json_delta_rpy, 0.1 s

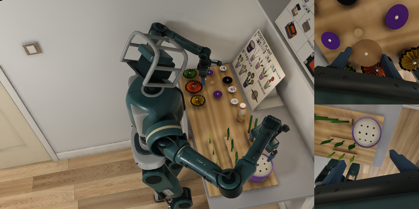R 449 -257 301, -5 10 -99, 36 -92 -11, 110. L 371 422 89, 2 2 -100, -50 -86 -3, 74. Base. Camera 5 -1004 1609, 2 65 -76, 98 -15 -10

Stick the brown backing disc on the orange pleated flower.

{"left": {"position": {"x": -19.3, "y": -2.4, "z": -0.4}, "rotation": {"roll": -0.4, "pitch": -0.7, "yaw": 0.2}, "grip": 0.66}}
